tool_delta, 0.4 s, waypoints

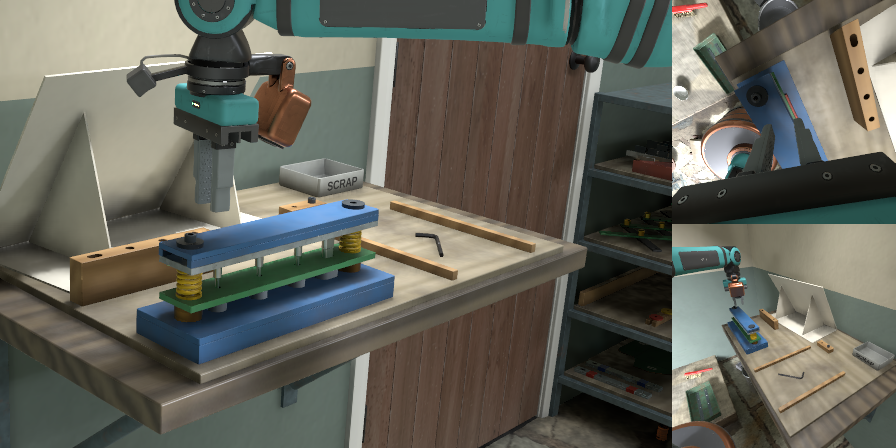R -118 323 1130, 0 100 -1, -58 1 82, 27. Base. Camera 493, 2 29 96, 100 -7 0

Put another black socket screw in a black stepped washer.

R444538513500500432499 B500500500
